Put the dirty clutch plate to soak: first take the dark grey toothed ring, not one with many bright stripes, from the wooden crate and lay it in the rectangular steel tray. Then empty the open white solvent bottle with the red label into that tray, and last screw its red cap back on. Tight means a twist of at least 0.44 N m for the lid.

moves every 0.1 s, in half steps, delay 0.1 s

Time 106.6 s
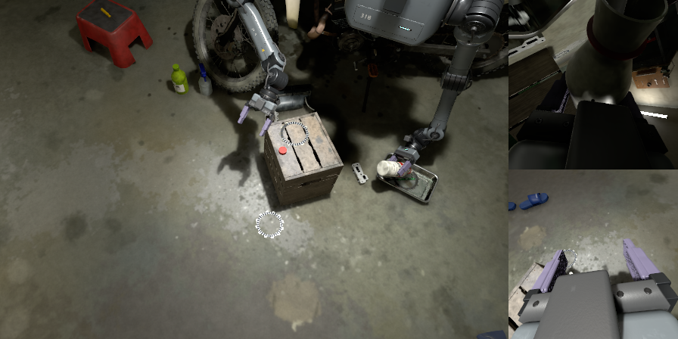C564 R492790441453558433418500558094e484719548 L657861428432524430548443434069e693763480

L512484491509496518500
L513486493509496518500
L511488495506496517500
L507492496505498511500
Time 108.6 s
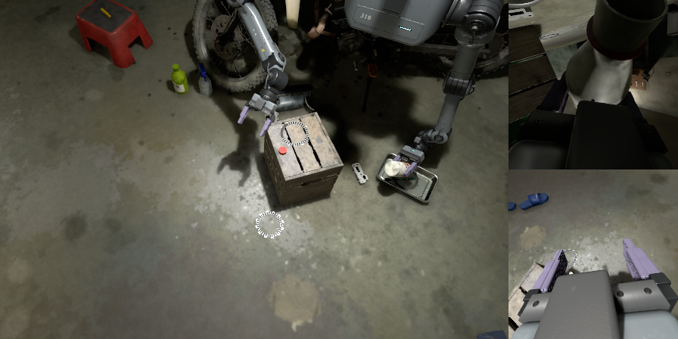C564 R492790441453558433418500558094e484719548 L660858426431517429559457432069e694762475

hold
hold
hold
R506502499503500497462
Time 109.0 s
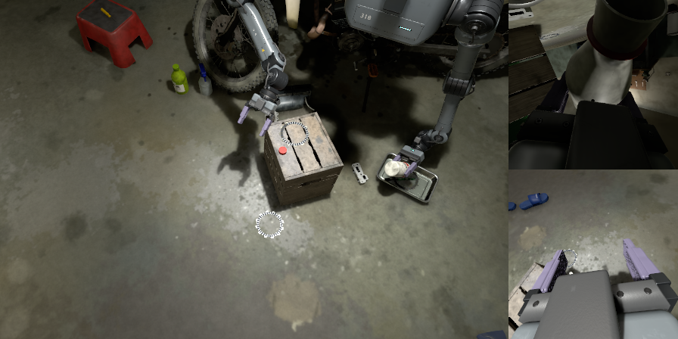C564 R492790441453558433418500558094e484719548 L660858426431517429559457432069e694762475

R514506497508502492500
R525508492513502486500
R533512490519502483500
R533512492520504483500
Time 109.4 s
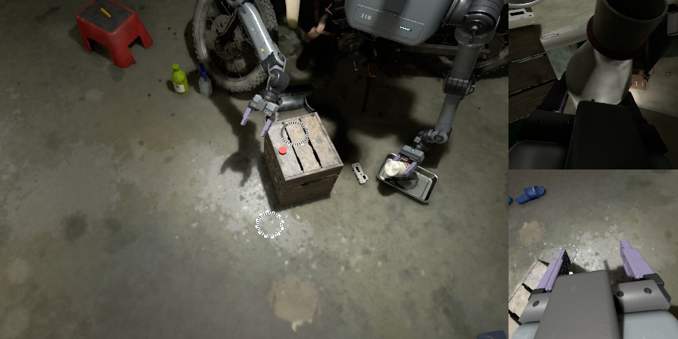C564 R497792439457568440419501559063e483719546 L660858426431517429559457432069e694762475

R531510492521504485500
R530510495519502485500e523544484
R530512495519504483500e531560476
R530514497520504483500
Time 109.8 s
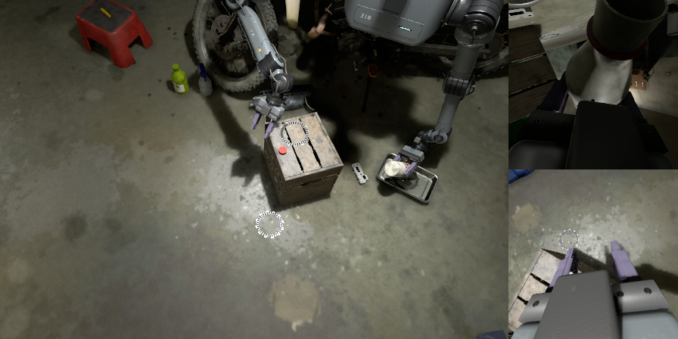C564 R503794438464580452421502562056e487727542 L660858426431517429559457432069e694762475

R530510497521502485500
R530512497521502485500e537558431 L500500498500500498500
R533512492519504483500e516528416 L498502499499502496500
R535510490519504483500e487486406 L497504503497502495500
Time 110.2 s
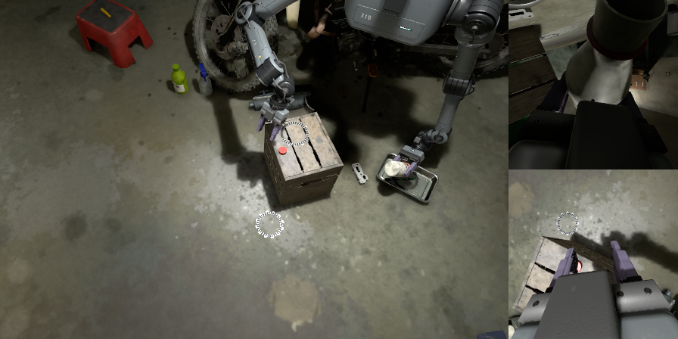C564 R509795437472589463423502563056e494738528 L661858426432518429559456432069e694762476

R533510492520502483500e461442400 L493506504496502491500
R532510494524504482500e454420398 L487510507492504483500
R534512498528504479500e470424402 L486514510488506478500
R543514498529504476500e489440412 L483520514487508470500
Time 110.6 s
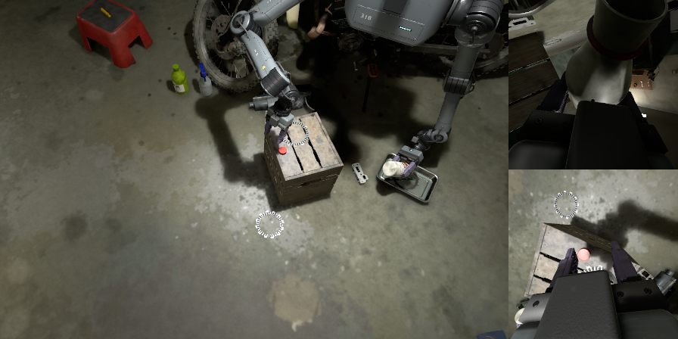C564 R518798435485597481425502566056e486724507 L658860427432522430551445433069e694762479

R544516495527506477500e504462425 L481524517482510461500
R538520495522504482500e511478442 L482522519479512458500
R528528497517502486500e510486458 L482516521477514456500
R514536499510502491500e506490474 L485508524475518455500
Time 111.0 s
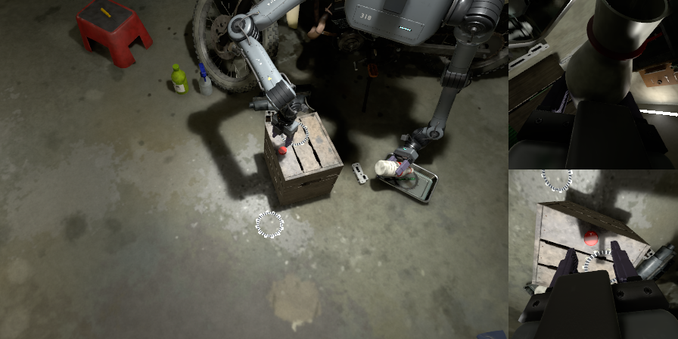C564 R525802434497600497427500569056e488718494 L654864430433531432528426438069e693761489

R504542501e504494485 L488500526472520453500
R502540501e502494489 L494492524468522454500
R502534501e502500493 L497484523466524455500
R500526500e504506499 L500478516466524455500
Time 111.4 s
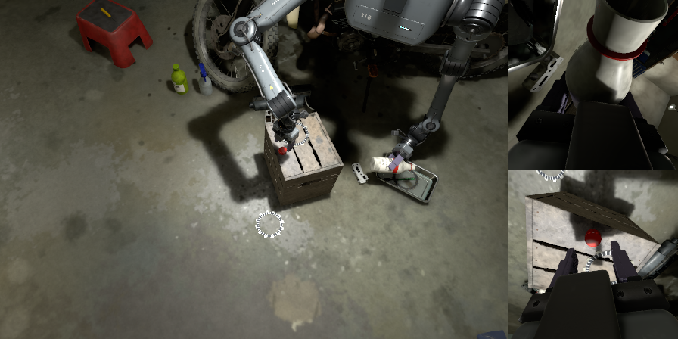C564 R526811434500600500428500569056e489717491 L652863436436541435485410459069e696757502

R500518500 L503474512465524457500
R500510498 L506470509465526457500
L510466506465528457500
L515466501463528458500
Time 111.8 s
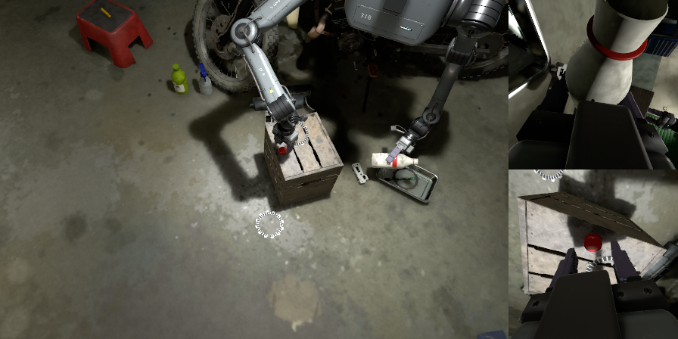C564 R526814434500600500428500569056e490718491 L653857438438546436449415489069e703751510

L516468498465530457500
L521468493467530457500
L524468488467530457500
L527468483467532459500
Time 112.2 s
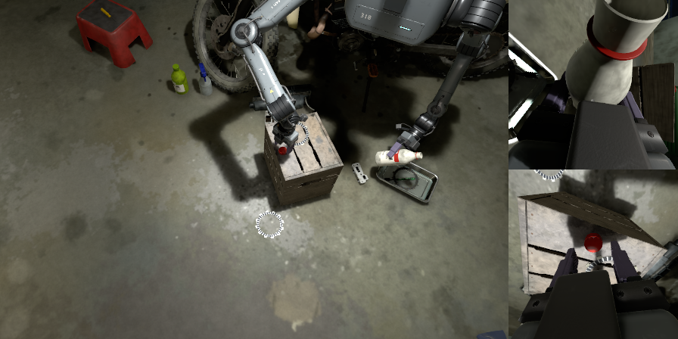C564 R527814434500600500428500569056e490718492 L658850437440550438425438523069e713744511

L530468478467532459500
L534466471467532459500
L537464466467532459500
L535466465470530462500
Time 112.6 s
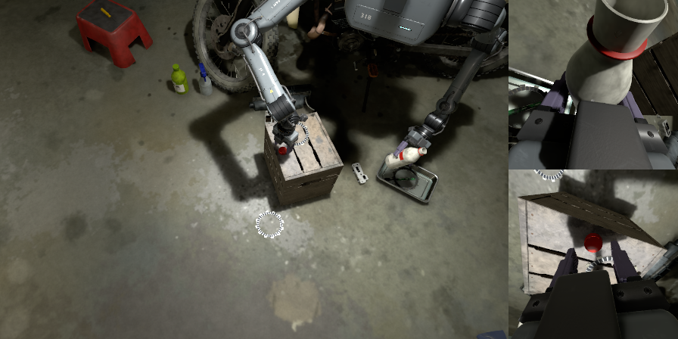C564 R527814434500600500428500569056e490718492 L664843432441554440420469551069e724737507

L530468464474528467500
L522476474480520476500e536476471
L516484482486514485500e523484478
L508492490494506491500
